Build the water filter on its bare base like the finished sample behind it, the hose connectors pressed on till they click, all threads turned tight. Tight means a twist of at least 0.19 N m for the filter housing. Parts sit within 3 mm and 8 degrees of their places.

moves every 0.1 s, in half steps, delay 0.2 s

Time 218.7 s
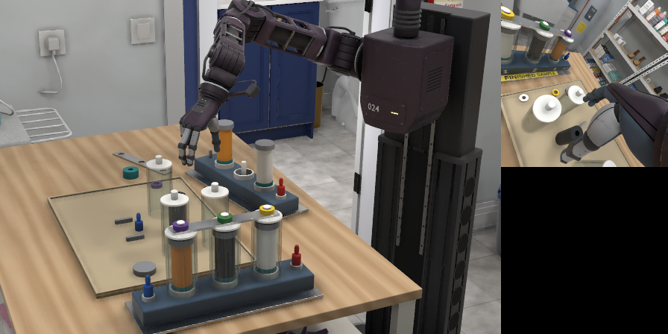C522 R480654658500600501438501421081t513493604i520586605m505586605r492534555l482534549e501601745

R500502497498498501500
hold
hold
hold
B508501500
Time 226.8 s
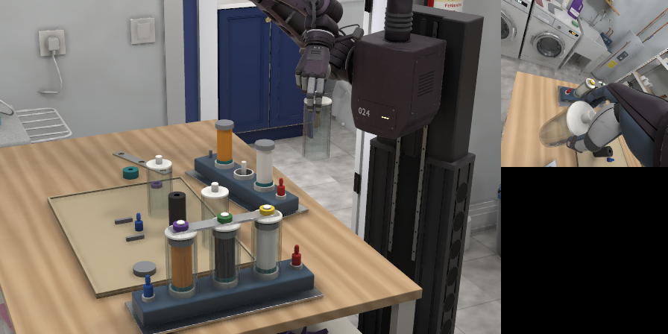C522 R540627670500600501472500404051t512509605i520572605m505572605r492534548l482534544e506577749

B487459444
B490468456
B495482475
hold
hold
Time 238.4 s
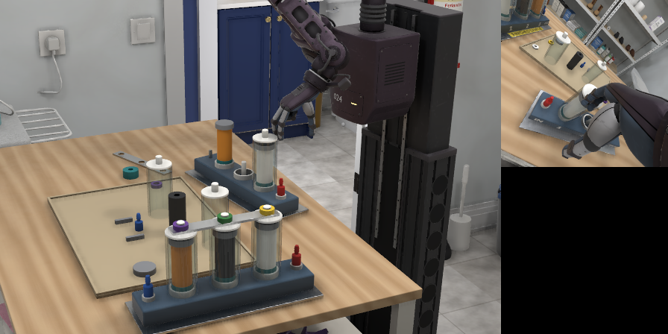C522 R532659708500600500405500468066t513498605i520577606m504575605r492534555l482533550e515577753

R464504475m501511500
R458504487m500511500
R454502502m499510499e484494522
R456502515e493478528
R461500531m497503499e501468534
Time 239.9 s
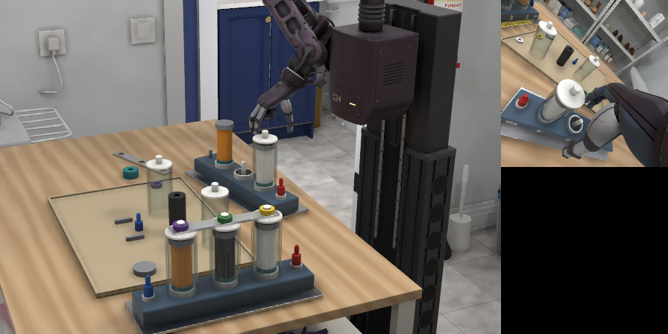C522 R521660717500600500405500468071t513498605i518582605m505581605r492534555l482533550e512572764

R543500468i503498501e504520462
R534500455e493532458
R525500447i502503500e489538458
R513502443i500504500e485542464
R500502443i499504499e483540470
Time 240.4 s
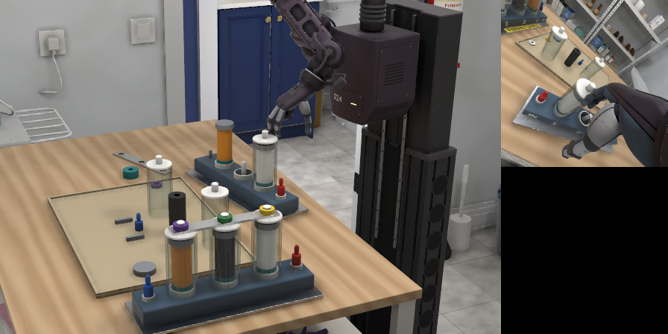C522 R531660712500600501405500468067t513498605i520576606m504580605r492534555l482533550e515575756

R484504452m502506501e482530483
R473504460i500502500m502508501
R464504475i500501500m501509500
R455502486m500510500
R454500502m499507499
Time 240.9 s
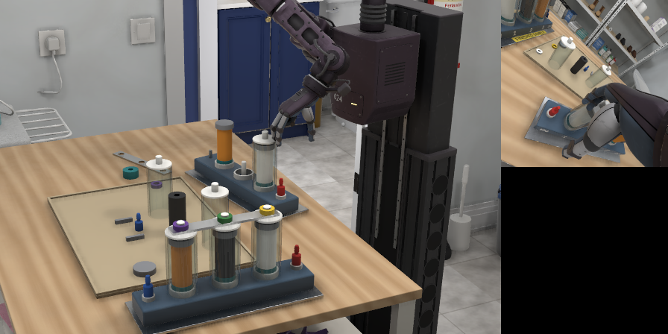C522 R531660701500600501405500468068t513498605i520580605m506576606r492534555l482533550e512583750

R454502515500496500500
R444510529500458500500m498512499e444502566
R437516539500418500500m497510499e419512602
R457512532498424501500m497501500e432516590
R482506516498460501500m499495500e466512548
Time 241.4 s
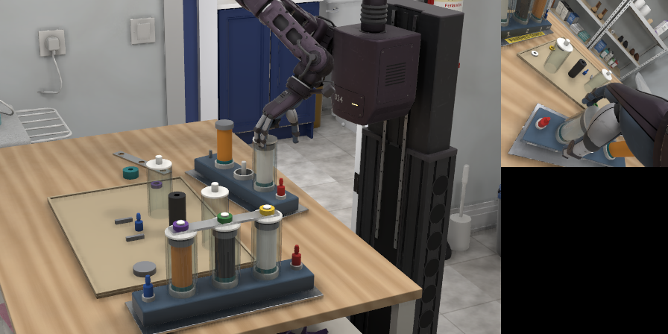C522 R521661700500600501409500459072t513498605i520580605m507584605r492534555l482533550e504584757

hold
Rm500495500
hold
hold
hold
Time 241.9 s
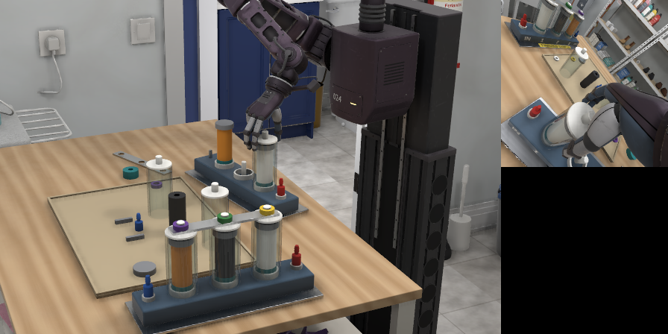C522 R515663704499600500428500431071t513498605i520580605m505582605r492534555l482533550e496586768

R500500500
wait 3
Rt500505500i500495500m500494500
R503500500500502500500
Ri500495500
R503500500500508500500t500504500i500495500m500495500
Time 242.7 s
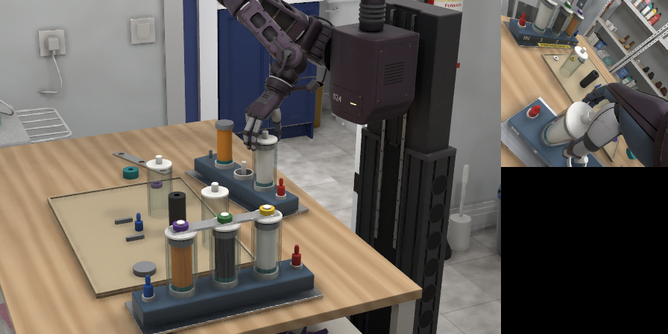C522 R514663705500600500428500431068t513498605i520579605m505580605r492534555l482533550e495586769

R502500499500532500500t500504500i500495500m500495500
R503500498500558500500t500504500i500495500m500495500e543478453
R503500498500570500500t500504500i500499500m500495500e570456443
R504498499501568502500t500499500m500500501e577456446
R504498499501566502500t502509500i500496500m500496500l500500499
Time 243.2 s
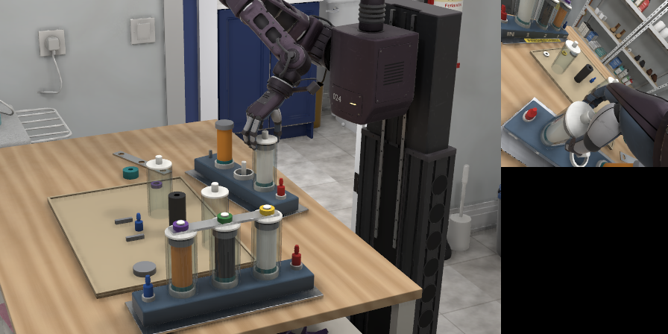C522 R514663705500600500416500446054t512505605i520572605m505571605r492534555l482533550e499585764

R503500500500566500500t503519499i499490500m500491499r500500497l500500498e520514460
R501500502500566500500t502525497i499487499m500486497l501500498
R501500502500566500500i498487499l501500498e528506464
R501500502501566502500t507525496i498487498m499486497r500500498l501501498e550490463
R503500500501562502500t510525496r500500498e553488468
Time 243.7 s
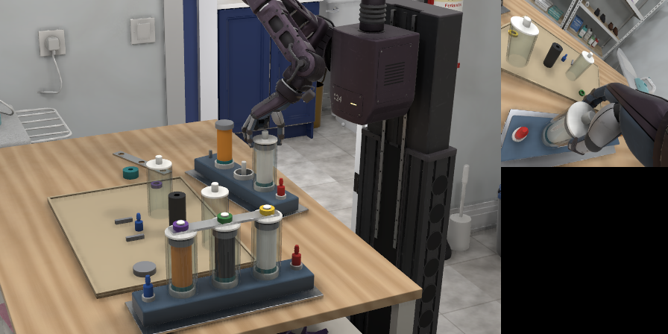C522 R514663705500600500400500500051t508507604i521570605m506571606r492534553l482533548e509582753

R503498500500542500500t512525496r500500498l500500498
R502498503500486500500t517525497i496488499r500500498l500500498e486502508
Rt521524497m497484497r500500498
Rt522525497r500501498l500500498
hold
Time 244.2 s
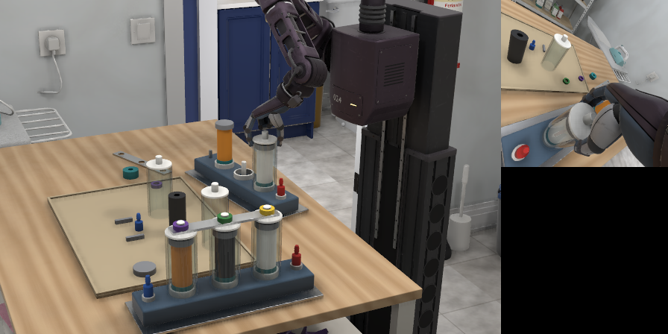C522 R514663704499600500405499532049t502508603i523569605m508571605r492534550l482533546e516581748

Rm498486497r500501498l500501499
Rt511516499i497492499m498492498r500500499
Rt502503500i499499500m500498500r500500501l500500501
R503496500t500498500i500502500m500502500
Rt500496500i500504500m501504500
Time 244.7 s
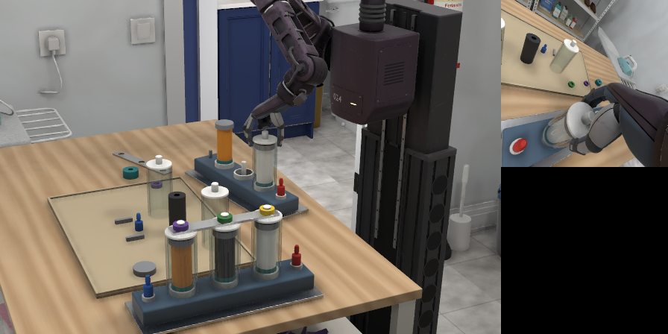C522 R514663705500600500403500523051t507507604i522570605m506571605r492535548l482534543e514581749

R503488500500502500500t502493500i500509500m500508500r500499501l500500501
R501468502t504493500i499508500m499507500r500499502l500500501e512478513
R491448504t505496500i498505500m499504500r500498503l500500501e514464529
R471432514500496500500i498501500l500500501e505456551
R446442528500492500500t502501501r500500502l500500501e499454563
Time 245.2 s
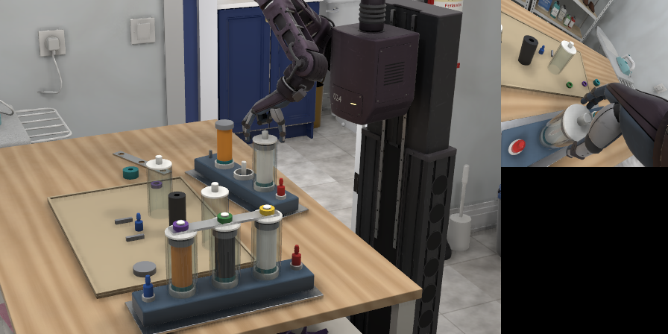C522 R514659705500600500403500524067t509499604i522579606m506579606r492534550l482534545e515579750

R423476540500488500500r500500502l500500501e491464564
R407512546500486500500t501501500l500500501e471486559
R403538547500484500500r500500502l500500501
R401548548500484500500r500501502l501499503e423534557
R404552549501486502500l501499503e419544558
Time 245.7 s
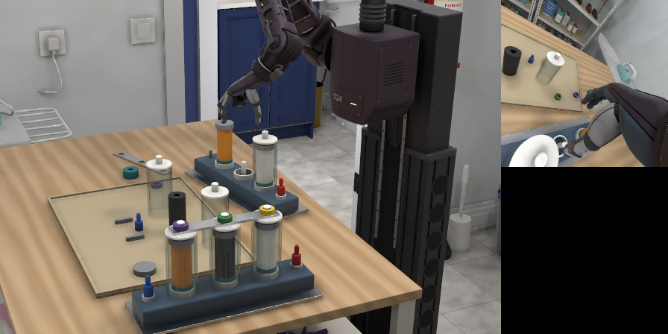C522 R498652713500600500401500516066t512500605i520579606m506579606r492533554l481533547e514571764

R406550548501486502500
R406550548500486503500e434550562
R407550546498486501500e429566575
R407550546500486500500e428584584
R405550546500486500500e434594589
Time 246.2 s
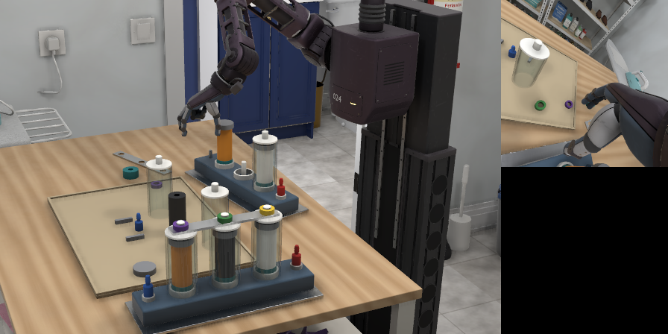C522 R474665725500600500400500503066t512500604i520579606m506579606r492534555l482532550e496581778

R405550546500486503500e446598588
R407548546500486503500e459598583
R407548546498486501500e471598579
R407548546498486501500e481594569
R409548545498486501500e490574550
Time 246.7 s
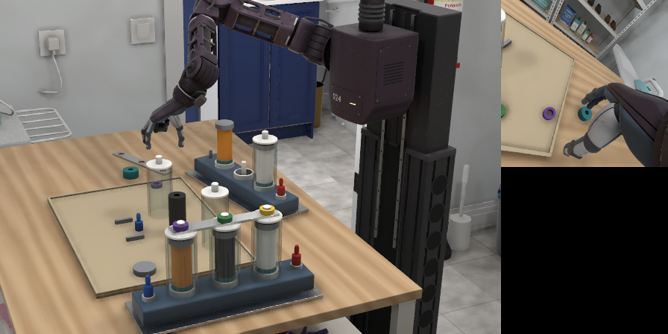C522 R451677736500600500400500491066t512500604i520579606m506579606r492534556l482532550e482603798

R420544540501488502500
R437538529501490502500
R462528519498494501500
R483514508
hold
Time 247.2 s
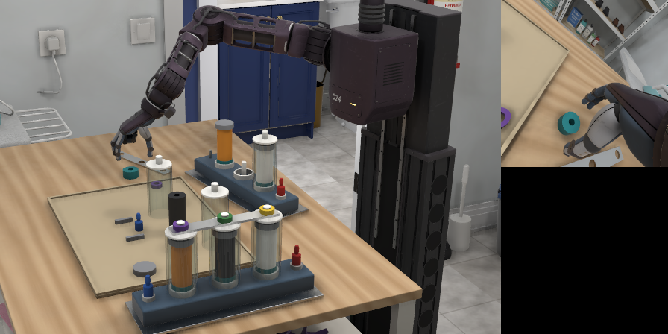C522 R431688746500600501402500481066t512500604i520579606m506579606r492534556l482532550e479618809

R503498498
hold
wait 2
R503498498
R505498496
hold
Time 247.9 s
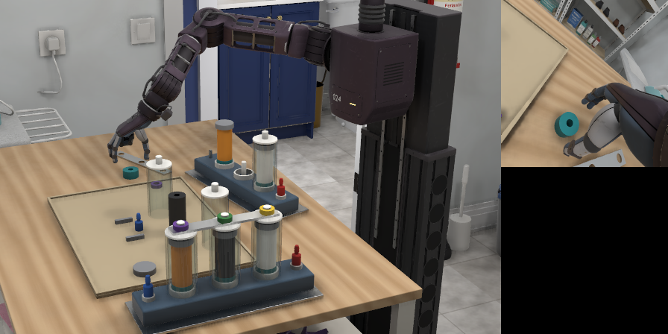C522 R430690747500600500402500481066t512500604i520579606m506579606r492534556l482532550e479620809

R503498498
hold
hold
R502512496t500504500i500497500m499497500
R501526494t500506500i500496500m499495500
R499534496i500496500
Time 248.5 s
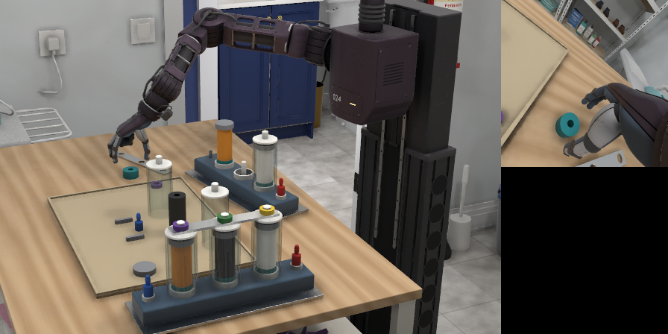C522 R430690746500600500402500481066t512500604i520579606m506579606r492534556l482532550e479620809

R500532497t500505500i500496500m500495500
R502524499t500505500i500496500m500495500
R502516499t500505500i500496500m500495500
Rt500505500i500496500m500495500
Rt500505500i500496500m500495500
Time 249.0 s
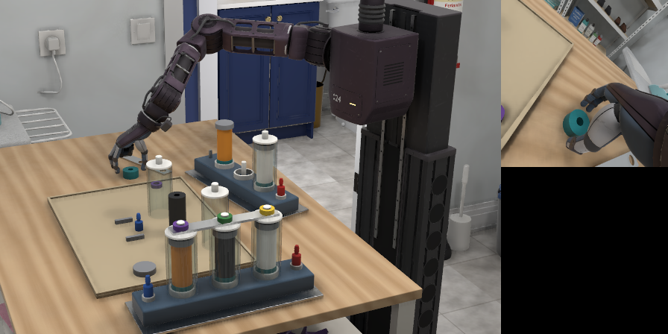C522 R430697745500600500402500481051t512508604i520572605m505572606r492534556l482532550e478624807

Ri500495500m500495500
Rt500504500i500495500m500494500
Rt500504500i500495500m500494500
Ri500495500m500494500
Rt500499500i500495500m500499500
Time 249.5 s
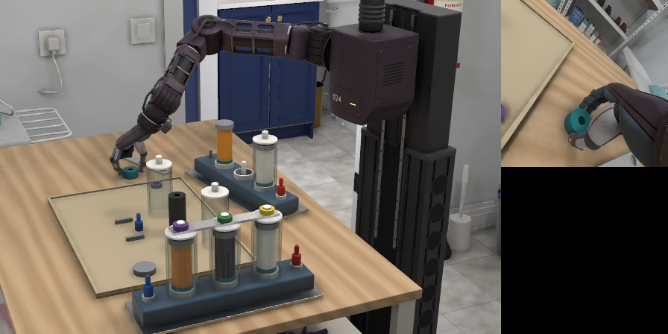C522 R430698745500600500402500481038t513514604i520566606m505564606r492534556l482532550e478624806

Ri500494500
Rt500501500i500499500m500498499
Rt501508499i500498499m500495498r500500499
Rt501514498i499497499m500493498r500500497l500500498
Rt501511498m500495499l501500498
